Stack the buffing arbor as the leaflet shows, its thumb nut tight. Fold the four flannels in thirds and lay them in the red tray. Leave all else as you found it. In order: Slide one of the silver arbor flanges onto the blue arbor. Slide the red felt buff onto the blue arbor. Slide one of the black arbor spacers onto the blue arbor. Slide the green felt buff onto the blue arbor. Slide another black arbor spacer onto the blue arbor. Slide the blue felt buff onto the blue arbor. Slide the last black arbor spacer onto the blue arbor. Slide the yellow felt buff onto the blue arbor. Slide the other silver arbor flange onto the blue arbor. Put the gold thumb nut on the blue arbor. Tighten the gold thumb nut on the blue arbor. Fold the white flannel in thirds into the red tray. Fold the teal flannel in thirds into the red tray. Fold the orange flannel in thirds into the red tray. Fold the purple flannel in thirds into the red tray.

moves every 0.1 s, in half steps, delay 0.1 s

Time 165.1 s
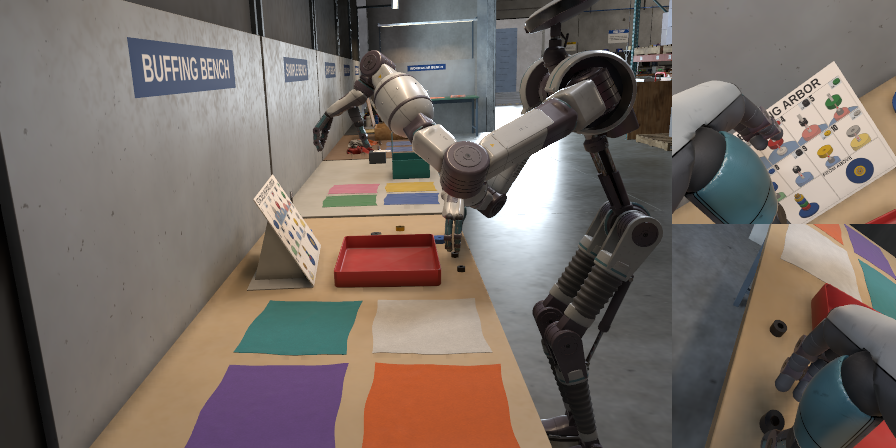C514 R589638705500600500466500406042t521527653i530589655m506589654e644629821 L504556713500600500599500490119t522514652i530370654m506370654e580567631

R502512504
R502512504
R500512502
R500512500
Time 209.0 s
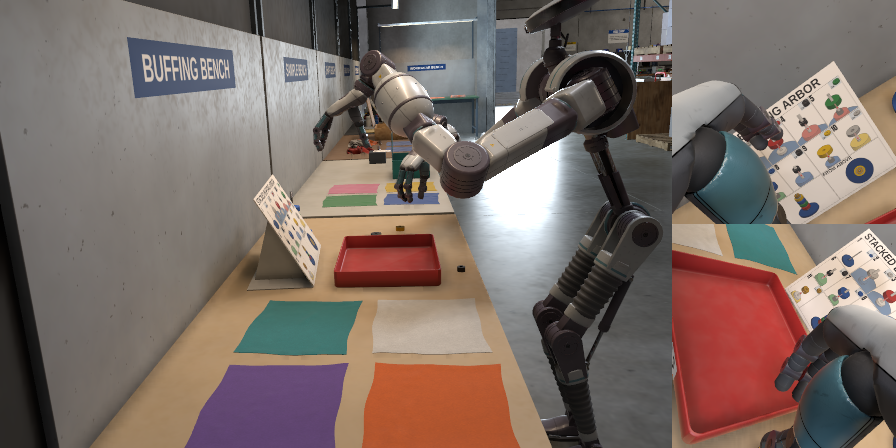C514 R565605735498600500429498430043t522526654i530589655m506589655e624605844 L505556713500600500599500490119t522514652i530370654m506370654e580567631

R541520399500472498500
R537520397500472498500
R535520397498472498500
R537520397498474500500
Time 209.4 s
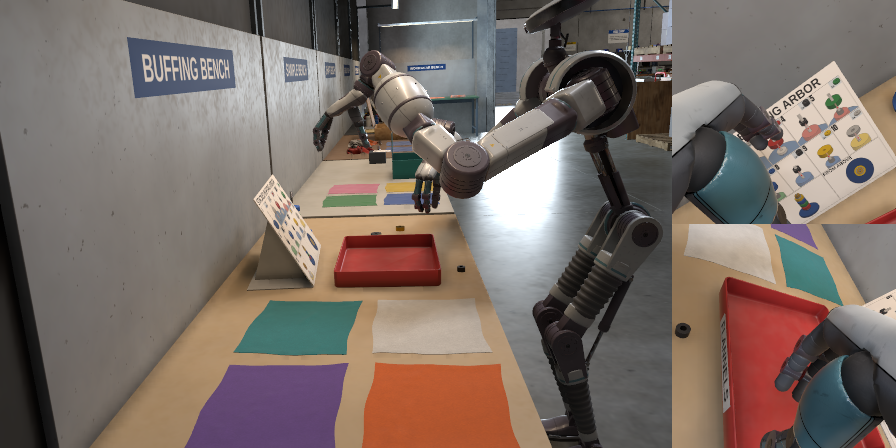C514 R573609714499600500444500417043t522526654i530589655m506589655e617609829 L504556713500600500600500490119t522514652i530370654m506370654e580567631

R537522399498474500500
R537522399500472500500
R537526399500472500500
R535534401498474500500
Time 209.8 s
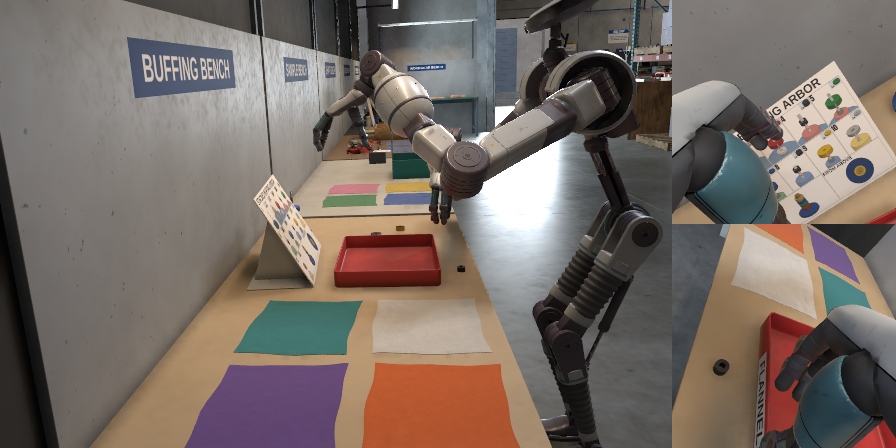C514 R579613695499600500459500409043t522526654i530589655m506589655e613610817 L504556713500600500600500490119t522514652i530370654m506370654e580567631

R530550410498482498500
R525566424498488498500
R519576445
R511576467
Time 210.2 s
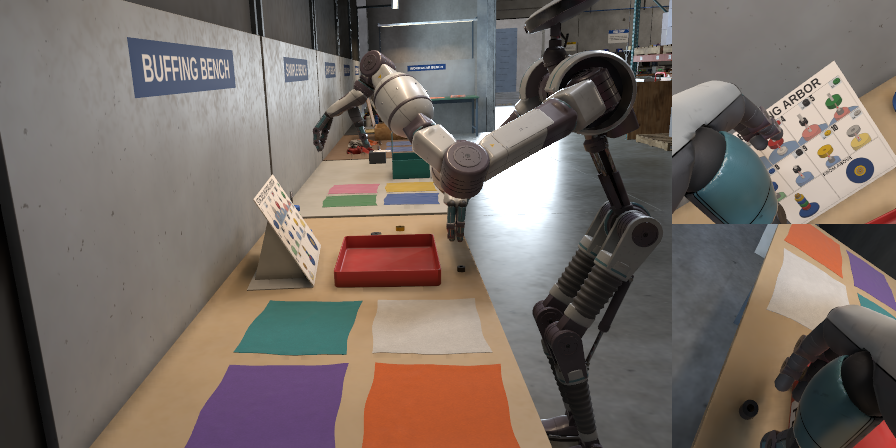C514 R586623676500600500473500404043t522526654i530589655m506589655e612614803 L504556713500600500600500490119t522514652i530370654m506370654e580567631

R503564484
R501546494
R498524498
hold
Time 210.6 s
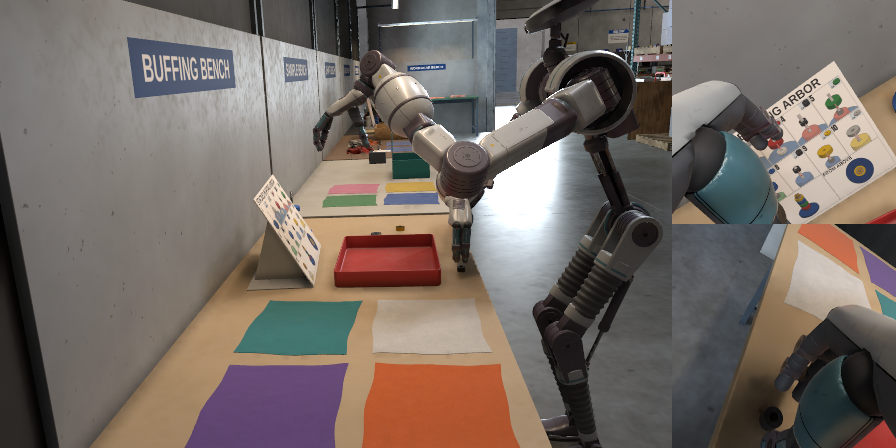C514 R587637671500600500473500404043t522526654i530589655m506589655e618619801 L504556713500600500599500490119t522514652i530370654m506370654e580567631

hold
hold
R500502500
R500508500
R498512500
